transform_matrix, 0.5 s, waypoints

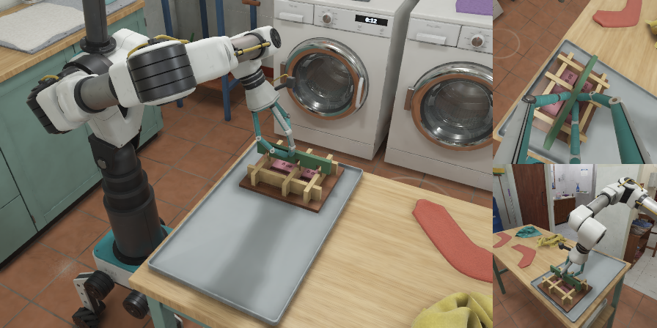R 516 101 98, 45 1 -89, 0 -100 -1, 10, tips 0 -15 200, 8 6 198, -8 5 199. Base. Camera 902 -824 857, -38 68 -62, 89 46 -4
matrix: 0.893 -0.004 0.450 0.516 -0.009 -1.000 0.010 0.101 0.450 -0.013 -0.893 0.098; gripper: 0.010; thumb: 0.000 -0.015 0.200; index: 0.008 0.006 0.198; middle: -0.008 0.005 0.199
base: 0.000 0.000 0.000

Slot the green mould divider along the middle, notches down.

matrix: 0.893 -0.004 0.450 0.516 -0.009 -1.000 0.009 0.100 0.450 -0.012 -0.893 0.074; gripper: 0.000; thumb: 0.000 -0.009 0.198; index: 0.008 0.001 0.198; middle: -0.008 0.000 0.198
